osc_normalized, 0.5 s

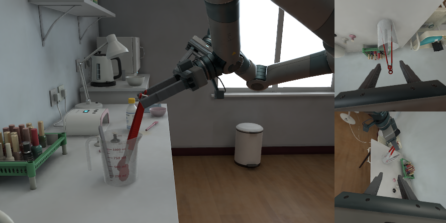R 623 152 944, 17 81 -56, 80 22 56, 55. L 586 441 913, 66 63 -41, -69 73 0, 69. Camera 133 1058 1071, 51 -83 -25, -85 -52 0

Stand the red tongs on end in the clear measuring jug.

[0.000, 0.000, 0.000, 0.000, 0.000, 0.000, 0.14, -0.088, -0.082, 0.365, 0.000, 0.000, 0.000, -0.08]
